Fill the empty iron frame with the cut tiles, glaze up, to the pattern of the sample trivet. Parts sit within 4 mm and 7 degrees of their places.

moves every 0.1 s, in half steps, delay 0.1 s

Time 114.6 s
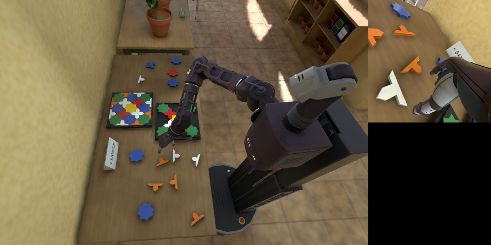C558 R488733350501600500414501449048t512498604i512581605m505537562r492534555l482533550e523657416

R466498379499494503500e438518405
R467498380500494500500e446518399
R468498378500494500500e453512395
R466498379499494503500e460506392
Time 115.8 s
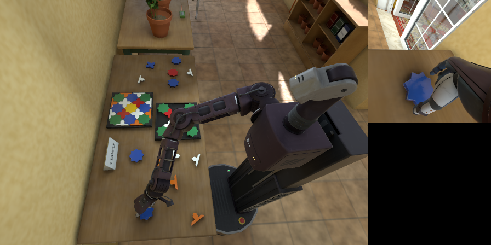C558 R470736283500600500421501439048t512498604i512581605m505537562r492534555l482533550e508664355

hold
R501500502
hold
hold
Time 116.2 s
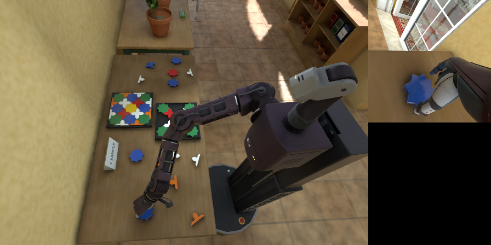C558 R470737283500600500421500439048t512498604i512581605m505537562r492534555l482533550e508665355

R503500501
hold
R503500501
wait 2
R502508499
R502518499t500505500i500495500
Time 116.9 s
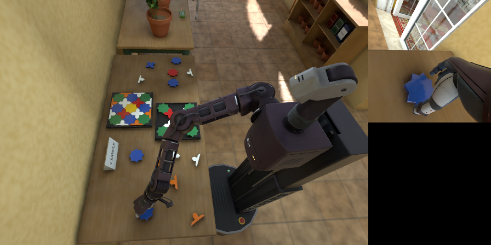C558 R470737283500600500421500439048t512498604i512581605m505537562r492534555l482533550e509665355

R502518499
R503514501t500505500i500495500
Rt500504500i500496500
Rt500508500i500492500
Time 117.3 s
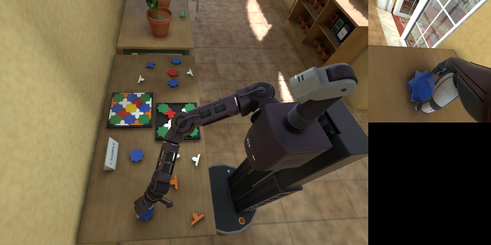C558 R470741283500600500421500439041t513503604i512576605m505537562r492534555l482533550e510667355

Rt501519499i501481499m500500497r500500498l500500498
R502500499t502529496i503471496
R502498499r500500497
R502488499i502473496m500500497l501500498
R501476502t501523497i501477497r500500498
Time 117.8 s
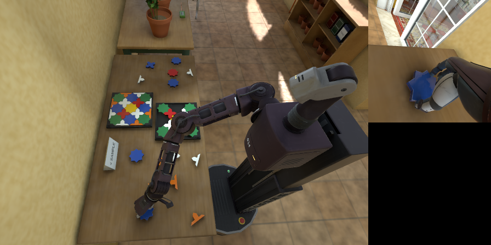C558 R470740283500600500421500439037t513506605i514573605m505537559r492534553l482533548e509667355

R506466513t501519498i500480498m500500497r500500498l501500498
R513464527500502500500t501515499i501484499m500500497r500500498l500500498
R522468552500504500500t501512500i501488500r500500498e488476565
R531476577500504500500t501509500i501491500m500500498r500500498l500500498e493480588
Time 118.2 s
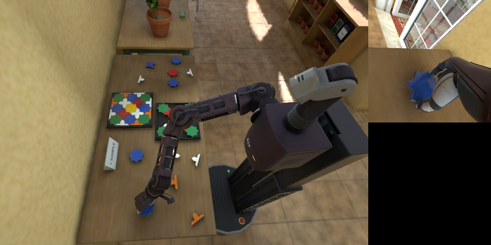C558 R472733290500600500420500440038t513505605i513573605m506537555r492534550l482533545e507662364

R539486596499506498500t500508500i500492500m500501498r500501498e502488602
R542496604499506498500t500513500i500488500l500501499e512496602
R543500606502506499500t500519498i501482498e522498603
R545500605502508499500t501523498i502478498r500501499e530496600
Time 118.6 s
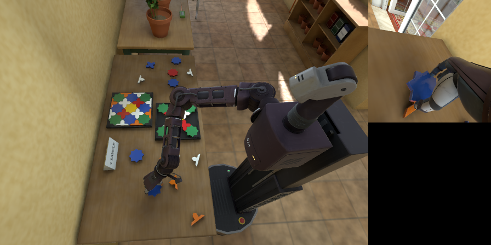C558 R479731309500600499418499443038t513505605i512574605m506538553r492534549l482534544e508661382

R543500606502508499500t501525497i502476497l500501499e537494600
R543502606502506499500t501522498i502478498e545492597
R543502606502506499500t501520498i501481498r499501499e552490595
R543500606500506500500t501518499i501482499e559484590
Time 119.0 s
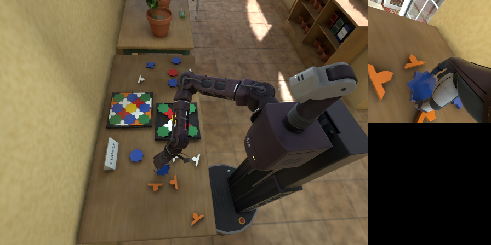C558 R489731335500600500414500448038t513505605i513573605m506538553r492535548l482535543e518659409

R543500603499506498500t501517499i501483499
R543500603501508497500t501516499i501484499
R542500604502508499500t501517499i501483499
R541502602500506500500t501518499i501482499
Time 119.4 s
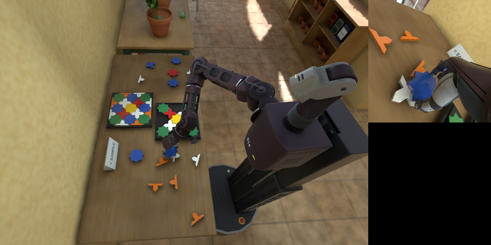C558 R498731359500600500412500453038t513505605i513573605m506538553r491536547l482535543e535655427

R539504596500506500500
R535506587502506499500
R525506560t501520498i502480498
R514508536500502500500t501522498i502478498
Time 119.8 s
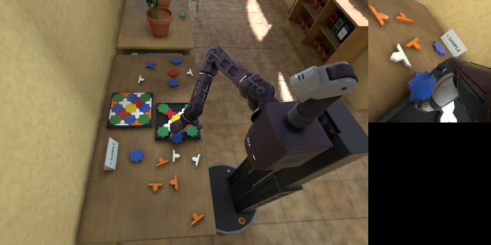C558 R505732378500600500410500456038t513505605i513573605m506538553r491536547l482535543e550650438

R505510523
R501512516i501479498
hold
hold
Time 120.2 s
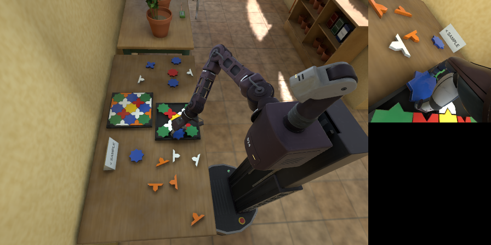C558 R506735382500600499410500457038t513505605i513573605m506538553r491536547l482535543e553650439

hold
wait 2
R498500497
hold
hold
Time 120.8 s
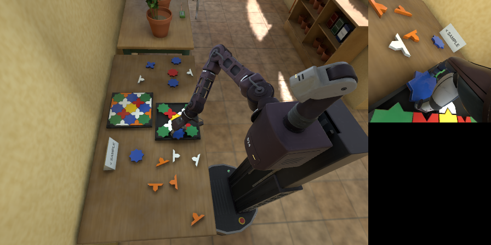C558 R505735381500600500410500457038t513505605i513573605m506538553r491536547l482535543e552650439

hold
R501498502t501521498i502480498
R500500507
R499500510
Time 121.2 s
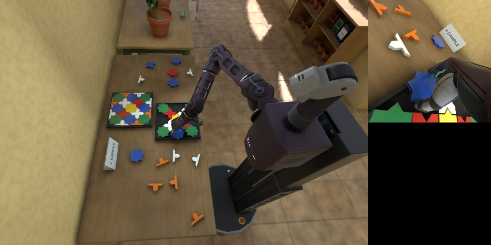C558 R505735382500600500410500457038t513505605i513573606m506538553r491536547l482535543e553650439

R499500513
R500500514
R501500516
hold
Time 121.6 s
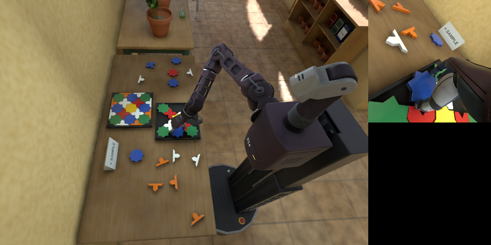C558 R505735386500600500410500457038t513505605i513573606m506538553r491536547l482535543e555649440

R499502503t501515499i500485499
R500502500t500505500i500495500
Rt500499500i500501500
Rt500497500i501503500
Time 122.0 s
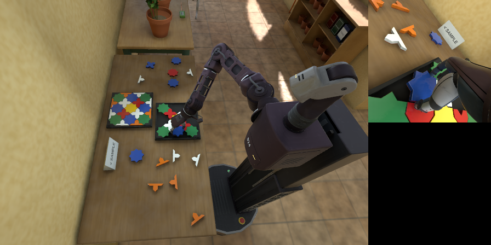C558 R505735386500600500410500457039t513504605i513574605m506538553r491536547l482535543e555649440

Rt500496500i501504500
Rt500496500i500503500
hold
Ri499501500m500499504r500500501l500499503
Ri499501500m500499506r500498505
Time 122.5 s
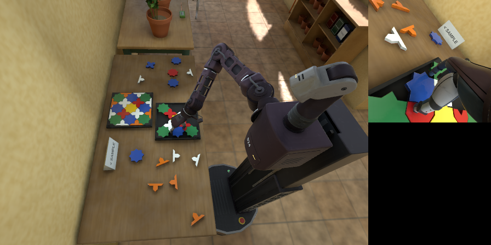C558 R505735386500600500410500457046t513500605i514578605m506538553r491536547l482535543e555649440

Rm500499506r500499504l501498505
Rm500500505l500500503
Rr501499503l500500502
Rm500500502l500500501
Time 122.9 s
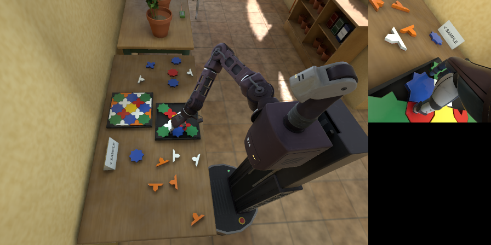C558 R505735386500600500410500457046t513499605i513579605m506537560r491535552l482534548e555649440

R499498496t500505500i500494500r500499504l501499502
R494488487t500511500i500488500m500500501l501499502
R487482473t500511500i500489500
R477486450t500510500i500489500e456506481
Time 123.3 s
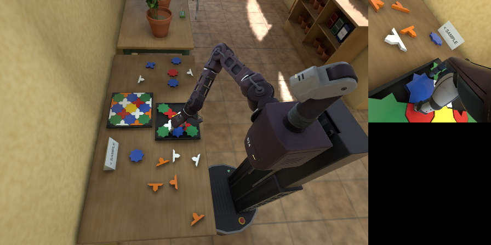C558 R504734385500600499410500457035t513506605i513571606m505537562r492533556l482533550e553649439

R468494430t500509500i500495500
R459498415i500495500
R457500409502502499500t500503499i501493499r500501499
R456500407t500502500i500498500
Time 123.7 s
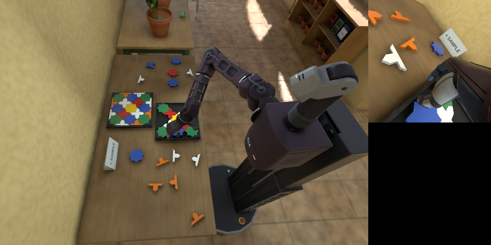C558 R497733369500600500410500457021t513516605i513563606m505537562r492533556l482533550e538653430

R456500407t500508498i501491498m500500499l500500499
R461506411t500501500i500502500m499500500l500501500e433520434
R466514422t500499500r500500501l500500501
R474516443i499505501m500500501l500500501
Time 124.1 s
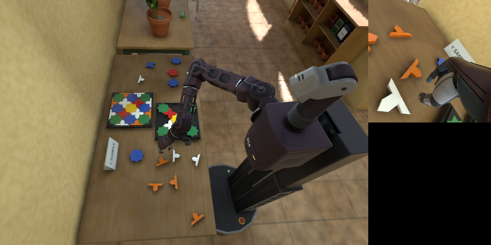C558 R488734349501600500409501458015t513520604i513558605m505537562r492534555l482533550e523659415

R487514465
R495508484
hold
hold
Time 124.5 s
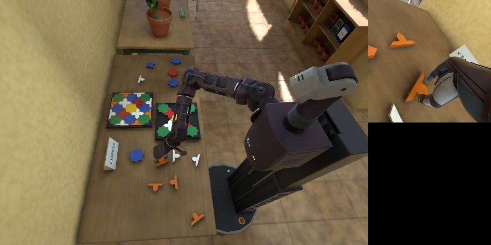C558 R484737343501600500409501458020t513517604i513562605m505537563r492534556l482533550e520661411

hold
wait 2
R504498499
hold
hold
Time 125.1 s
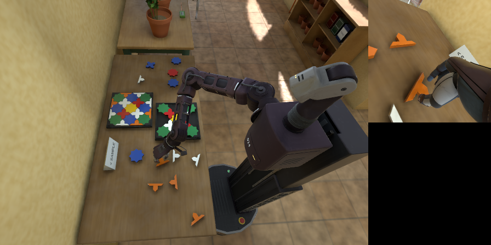C558 R485736343500600500409500458020t513517604i513562605m505537563r492534556l482533550e521661411

hold
R500510500
R500520500t500505500i500495500
R501518497
R501512497i500495500
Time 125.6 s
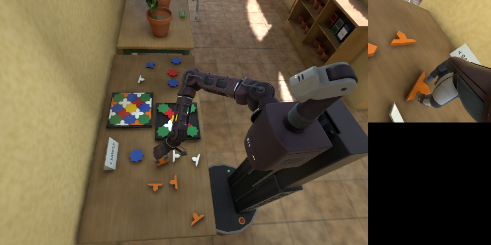C558 R485739343501600500409501458017t513519604i513560605m505537563r492534556l482533550e521663411

R502506499t500504500i500495500
Rt500503500i500496500
Rt500501500i500497499
Rt501510497i502488496m500500498r500500498l500500498
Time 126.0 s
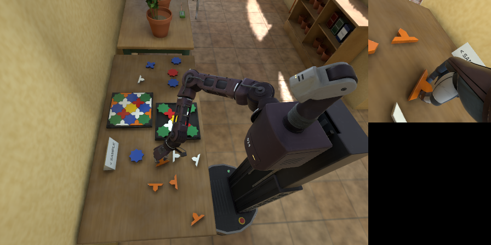C558 R485740343500600500409500458011t513523604i513556606m505537563r492534556l482533550e521663410

R502498499t501520493i503480492m500500497l501500498
R502488499t502524491i504477491r500500497
R503476501m500500497l501500498
R506468513500506500500m500500497r500500498
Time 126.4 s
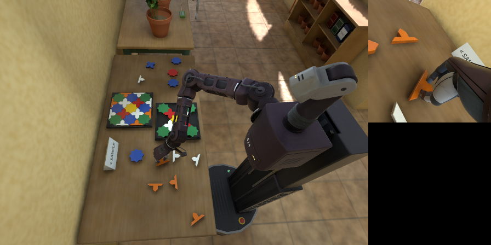C558 R485739343500600500409500458008t513524604i513553605m505537560r492534553l482533549e521662411

R512464530500514500500r500500498l500500498e515476531
R524470563501524502500m500500497r500500498l500500498e536478551
R535478590501532502500e557484565
R541490602500538500500t502520493i503480492m500500498r500500498l500501498e565482567
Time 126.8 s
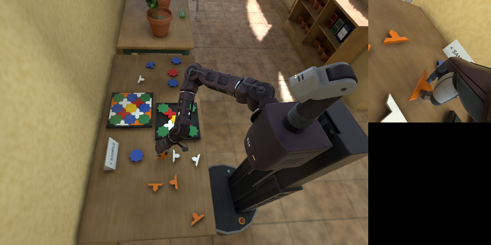C558 R488732354500600500405500470008t513525604i513553605m506537556r492534551l482533546e529658422

R541502600500536500500t502519494i503481493m500500498r500500498
R528508572500526500500t502518494i503482493m500500498r500500498l500501498
R517510544502516499500t502517494i503483494r500501498
R506510524502508499500t502516495i503484495m500501498
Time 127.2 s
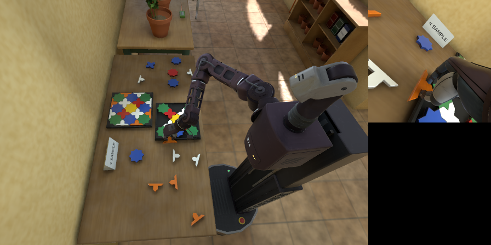C558 R495732373499600500400499493008t513524604i513554605m506537554r492534549l482534544e539656431

R503512515l500501499
R501508509t501517495i503483494r500501499
Rt501516495
Rt501515495i502484494
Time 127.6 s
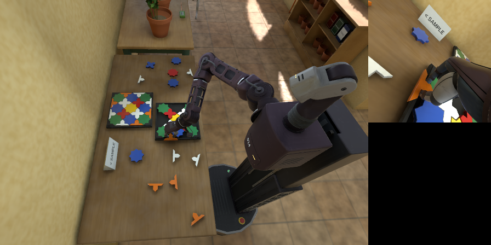C558 R496735376500600500400500495009t513524604i513554605m506538552r492535548l482535543e541656432

Rt502514496i502486495r499501499
hold
Rt502515495i502485495
R501500497t501517494i502484494
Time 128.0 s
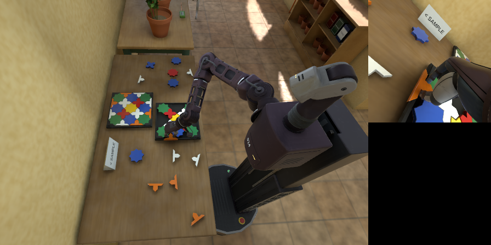C558 R496735376500600500400500495009t513524604i513554605m506538552r491536547l482535543e541656431

R499500496i502483494
Rt502518494
Rt502519493i503482493
hold
